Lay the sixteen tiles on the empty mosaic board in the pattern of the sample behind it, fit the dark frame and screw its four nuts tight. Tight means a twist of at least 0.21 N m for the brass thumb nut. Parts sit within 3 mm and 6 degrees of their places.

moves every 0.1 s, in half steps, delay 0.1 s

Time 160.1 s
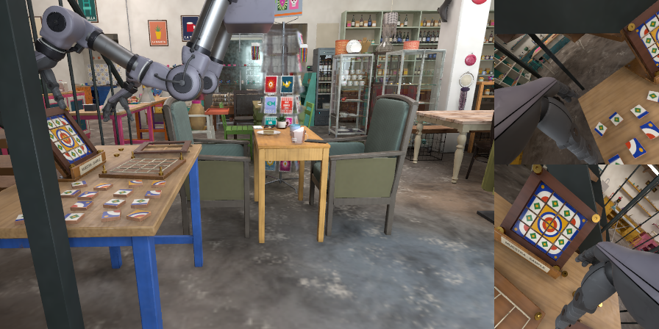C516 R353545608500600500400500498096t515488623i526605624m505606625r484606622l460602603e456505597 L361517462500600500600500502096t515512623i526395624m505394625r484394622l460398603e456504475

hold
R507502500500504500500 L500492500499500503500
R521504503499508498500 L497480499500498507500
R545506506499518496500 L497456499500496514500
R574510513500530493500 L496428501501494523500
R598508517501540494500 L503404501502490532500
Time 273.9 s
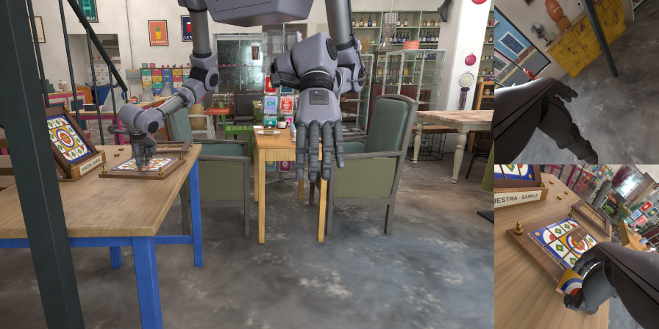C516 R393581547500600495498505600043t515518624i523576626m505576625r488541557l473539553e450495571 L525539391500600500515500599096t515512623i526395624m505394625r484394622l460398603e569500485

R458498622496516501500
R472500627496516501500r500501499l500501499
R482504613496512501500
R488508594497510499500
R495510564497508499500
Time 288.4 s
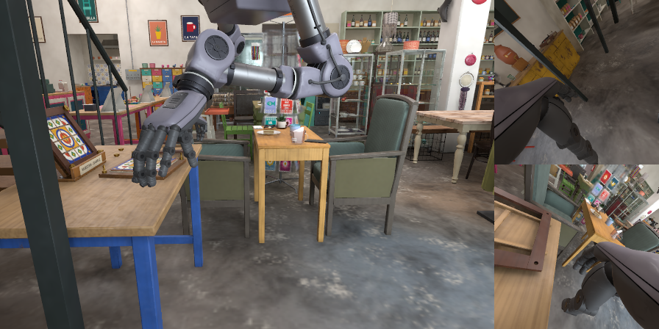C516 R438573626499600500540500592058t515510624i524583625m505583625r489540566l473538559e484465607 L461539385500600500562500578096t515512623i526395624m505394625r484394622l460398603e546501445

hold
hold
hold
hold
hold
hold
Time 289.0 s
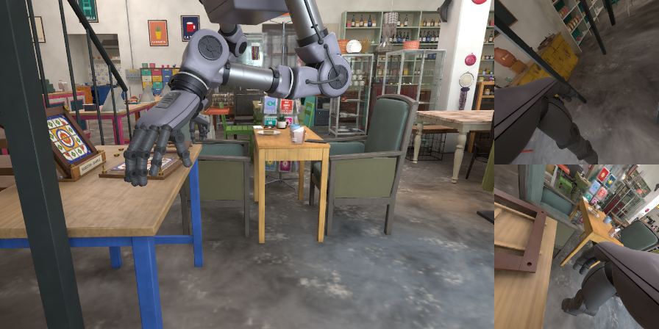C516 R438573627500600500541500591058t515510624i524583625m505583625r489540566l473538559e485466607 L460539385500600500563500578096t515512623i526395624m505394625r484394622l460398603e545500445

R488500503500496500500t500503500i500498500m500498500
R470500506500492500500t500505500i500495500m500496500
R441500513500484500500t500501500i500499500m500499500
R414500519500476500500t500505500i500498500m500498500r500500499
R391502524500470500500t500501500i500499500r500500501
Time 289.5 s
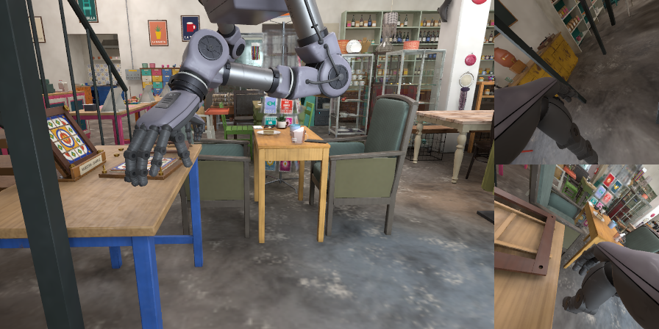C516 R428573629500600500531500595052t515513624i524581625m505581625r489540566l473538559e481469606 L460539385500600500563500578096t515512623i526395624m505394625r484394622l460398603e545500445

R376508527501464502500t500502500r500499500
R372522528501464502500t500507499i500495499m500495499r500500499l500500499
R375536526501464502500t500501500i500499500m500499500r500500499l500500501
R389544524501468502500t500499500r500500501
R411542518503474501500r500500501l500500501
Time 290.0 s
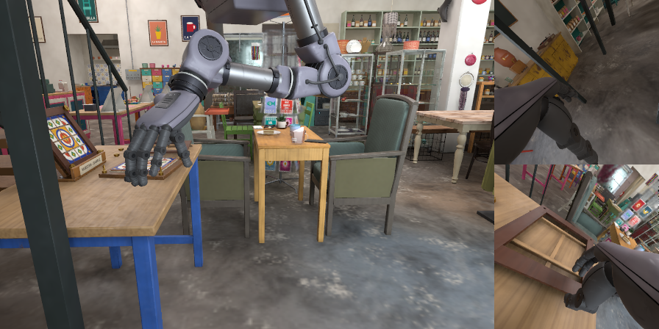C516 R397579636500600499501501600046t515517624i523578625m505578625r489540565l473538560e464486594 L460539385500600500563500578096t515512623i526395624m505394625r484394622l460398603e545500445

R441532513503482501500
R467520505501490502500
hold
hold
R500500500
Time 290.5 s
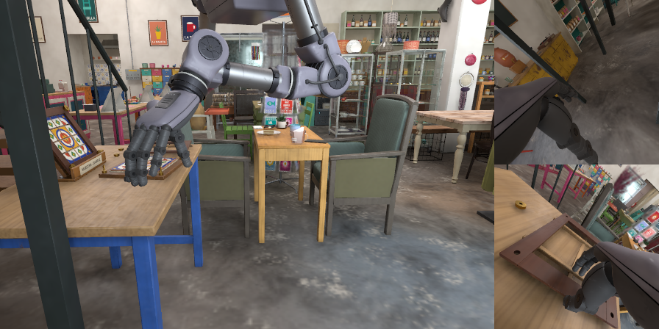C516 R388584638500600499492501600048t515515624i523578625m505578625r489540566l473538560e455491586 L460539385500600500563500578096t515512623i526395624m505394625r484394622l460398603e545500445

hold
hold
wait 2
R499516496t500504500i500496500m500497500
R500528493t500505500i500495500m500495500
R499526491t500505500i500495500
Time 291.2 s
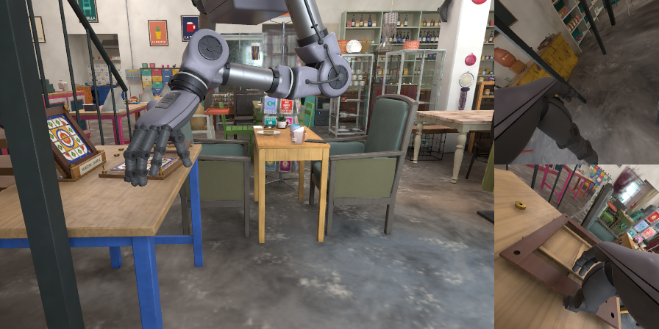C516 R388586638500600500492500600045t515517624i523577626m505577625r489540566l473538560e453493584 L460539385500600500563500578096t515512623i526395624m505394625r484394622l460398603e545500445

R499512496502500499500t500504500i499495500m500495500
Rt500504500i499495500m500495500
Rt500504500i499495500m500495500
Rt500504500i499494500m500495500
Rt500504500i500499500m500501500
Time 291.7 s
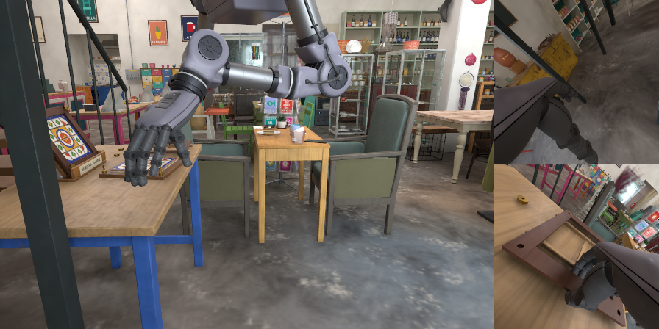C516 R388588637500600500492500600032t515523624i523570626m505570625r489540566l473538560e452494582 L460539385500600500563500578096t515512623i526395624m505394625r484394622l460398603e545500445

Rt501513497i499493498m500494498r500500499l500500499
Rt502527492i499487496m500488495r500500497l500500497
R500496500504500502500t504537485i498480493m500482492
R500492500508500502500t504535486r500500497
R502490499513500501500t504536485i498479493m500481492r500500497l500500498
R501488497513500501500l500500498
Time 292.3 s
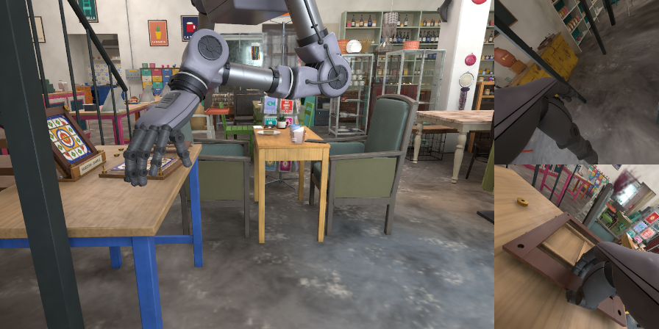C516 R388588637499600504492496600028t515526624i522569625m505569625r489540563l473538557e453495582 L460539385500600500563500578096t515512623i526395624m505394625r484394622l460398603e545500445

R500484493t504535486r500500497l500500498
R498482487504500499500r500501497l500500498
R498470475
R498460461502502499500t505535486r500501497l500501498
R499456445502504499500
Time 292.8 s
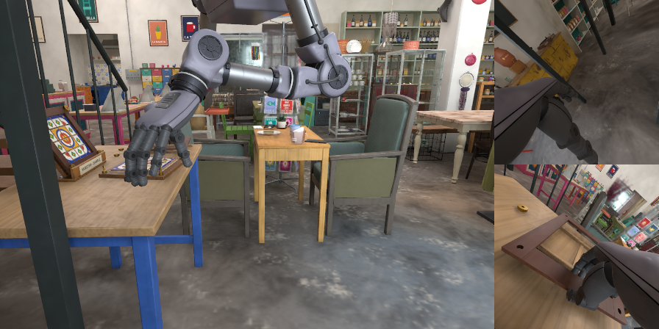C516 R388582633499600508492491599028t514526624i522569625m505569625r488541558l473538554e459493585 L460539385500600500563500578096t515512623i526395624m505394625r484394622l460398603e545500445

R498460432503506501500
R495472414501506502500r500501499l500501498
R495484400500506500500
R495494385502508499500
R495498381502508499500
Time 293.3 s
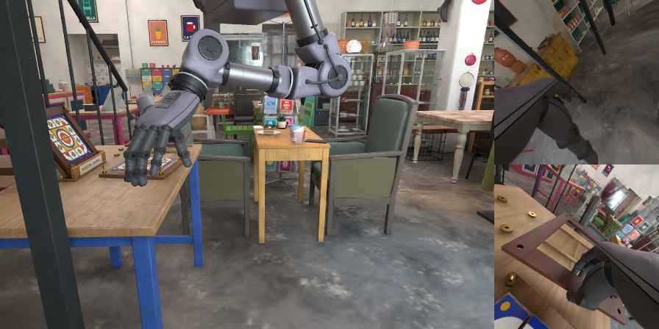C516 R387575612499600509497491600028t514526624i522569625m505569625r488542556l472539551e464497580 L460539385500600500563500578096t515512623i526395624m505394625r484394622l460398603e545500445

R494500379502508499500
R495500381502508499500
R495500381503508501500
R494500376503508501500t506535486r500501500l500501499
R496500382502508499500
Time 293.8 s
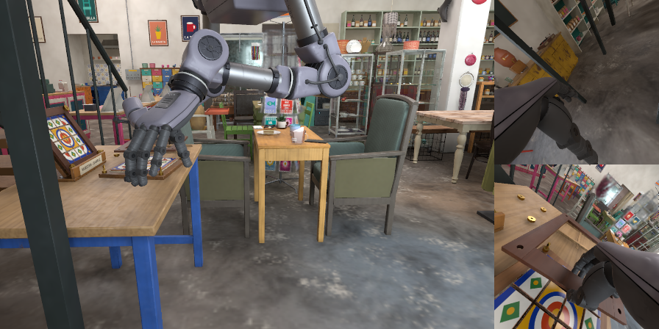C516 R386575581500599510505490599028t514526624i522569625m505569625r488542556l472539551e464508556 L460539385500600500563500578096t515512623i526395624m505394625r484394622l460398603e545500445

R495500388502508499500
R495500400503508501500
R497500408503506501500
R498500425502504499500
R498500443502504499500
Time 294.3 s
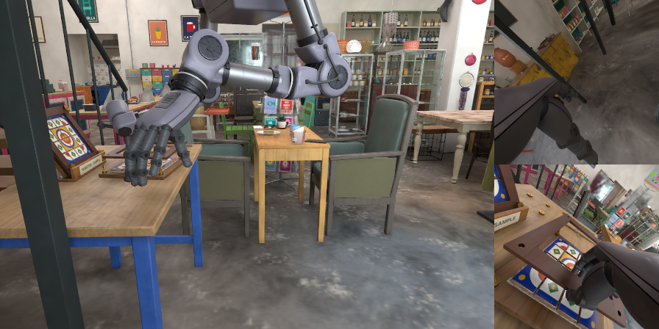C516 R386575554501599511511489599028t516526624i522569625m505569625r488543556l472540550e460511535 L460539385500600500563500578096t515512623i526395624m505394625r484394622l460398603e545500445

R497504459
R497510471
R500512486
R501510494
hold
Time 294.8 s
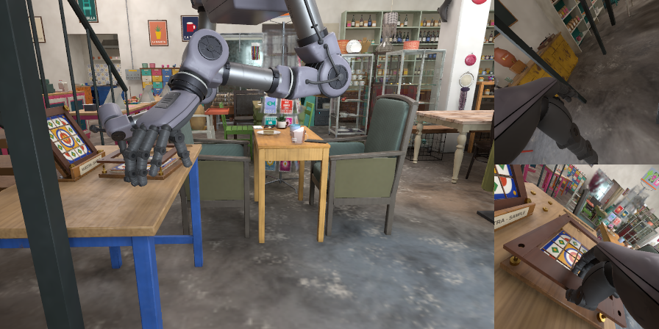C516 R385577546501599511513489599028t516526624i522569625m505569625r488543556l472540550e459510530 L460539385500600500563500578096t515512623i526395624m505394625r484394622l460398603e545500445

hold
hold
hold
hold
R498506501
R497510502
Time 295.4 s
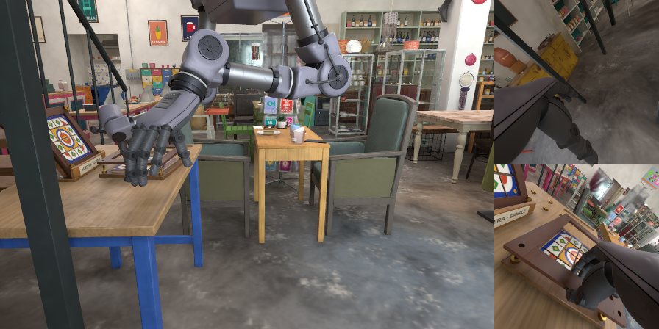C516 R385578546501599511513489599028t516526624i522569625m505569625r488543556l472540550e459510530 L460539385500600500563500578096t515512623i526395624m505394625r484394622l460398603e545500445

R497510502
hold
R501506502501500502500
R500506500
R501508502500500500500
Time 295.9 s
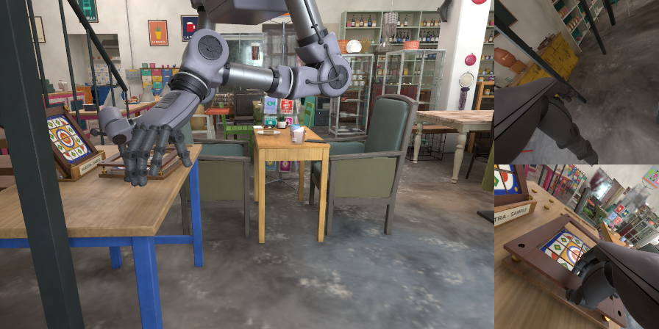C516 R385580546501599511513489599028t516526624i522569625m505569625r488543556l472540550e458510530 L460539385500600500563500578096t515512623i526395624m505394625r484394622l460398603e545500445

R498504501497500499500
R499502503496500501500
R499500503496500501500
R501498502496500501500
hold
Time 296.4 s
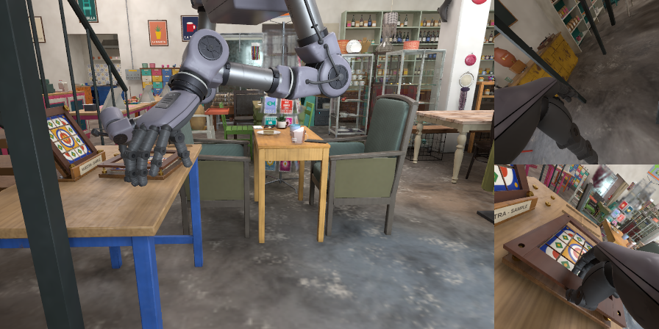C516 R385581546500600506513494599028t516526624i522569625m505569625r488543556l472540550e458510531 L460539385500600500563500578096t515512623i526395624m505394625r484394622l460398603e545500445

hold
hold
hold
R498512501t502519495i499489497m500490497
R500522500t499500500i500499500m500499500
R500520500t500499500i500501500m500501500
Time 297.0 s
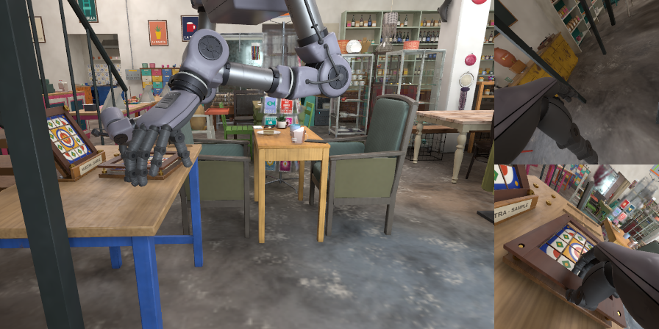C516 R385583547500600506513494599029t515525624i522569626m505569626r488543556l472540550e458510531 L460539385500600500563500578096t515512623i526395624m505394625r484394622l460398603e545500445

R500510500
R500504500t500500499i500501500m500501500
Ri500501500m500501500
R501494502t500496500i500505500m500505500
R501484509t500491500i501508499m500508499r500498504l500499504
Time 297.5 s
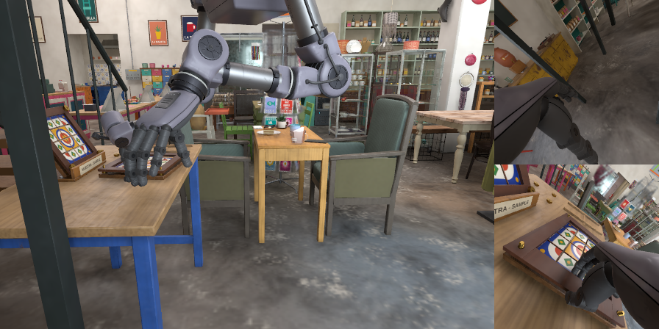C516 R385584546500600506513494599035t515522624i523572626m505572626r488543556l472540550e457510531 L460539385500600500563500578096t515512623i526395624m505394625r484394622l460398603e545500445

R499468532496500501500t500491501i501507500m500508500r500497506
R499458556493500500500t500495500i500504500m500504500r500497507l500499504
R498458588491500501500i500501500r500499506l500499505
R497466608491500501500m500499500r500500504
R498482619488500501500l500499504
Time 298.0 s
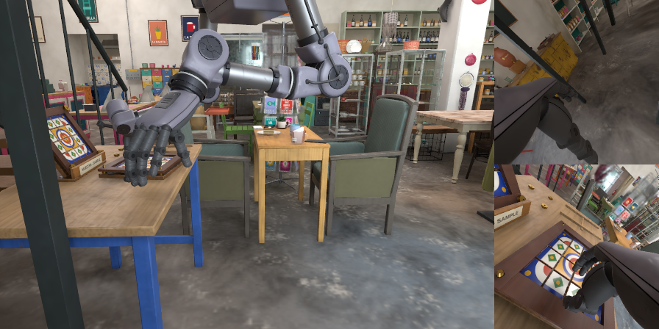C516 R385575563499600501513500599049t515515624i523579625m505579625r489540565l473538557e461509547 L460539385500600500563500578096t515512623i526395624m505394625r484394622l460398603e546500445

R497496622488500501500r500500501
R498514609490502499500
R500524589491502501500
R500524558
R502516532498500501500
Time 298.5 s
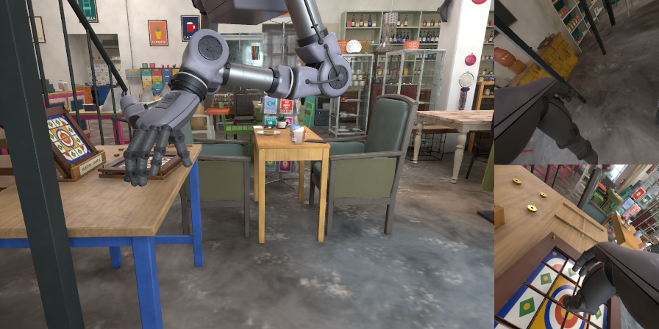C516 R384578587499600492514508599048t515515624i523579625m505578625r489540566l473538559e460503569 L460539385500600500563500578096t515512623i526395624m505394625r484394622l460398603e546500445

R499508513
hold
R500500500500500500500
R502500499
hold
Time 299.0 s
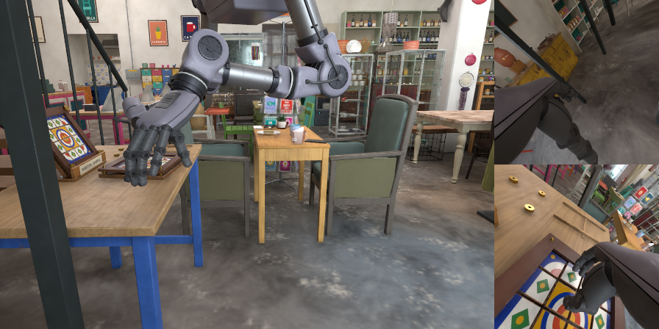C516 R384580589499600492514508599048t515515624i523579625m505578625r489540566l473538559e459502570 L460539385500600500563500578096t515512623i526395624m505394625r484394622l460398603e545500445

hold
hold
R499512498
R499524498
R499524498
R500516500
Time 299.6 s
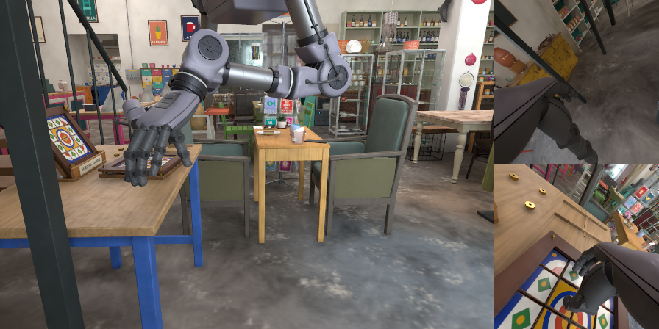C516 R384583589499600492514509599048t515515624i523579625m505578625r489540566l473538559e458503567 L460539385500600500563500578096t515512623i526395624m505394625r484394622l460398603e545500445

hold
R500504500
R499504496
R500504493m500501500
R499504491
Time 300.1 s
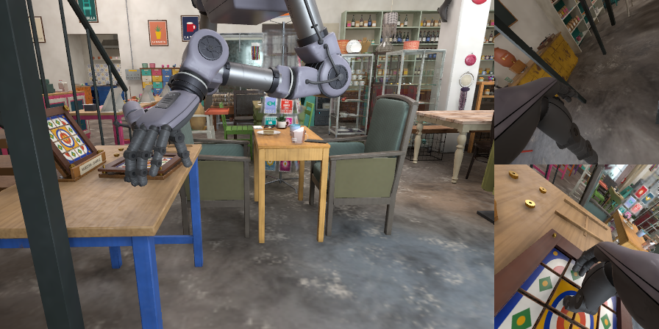C516 R384584589499600492514508599048t515515624i523579625m505578625r489540566l473538559e458504567 L460539385500600500563500578096t515512623i526395624m505394625r484394622l460398603e545500445

R500502493
R501496494
R502488496
R500482500
R498482501
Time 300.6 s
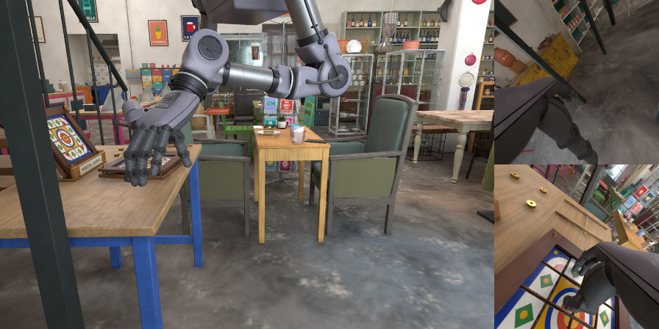C516 R384582587498600492514508599049t515515624i523579625m505579625r489540566l473538559e459503567 L460539385500600500563500578096t515512623i526395624m505394625r484394622l460398603e545500445

R500488500
hold
hold
hold
hold
R502508513
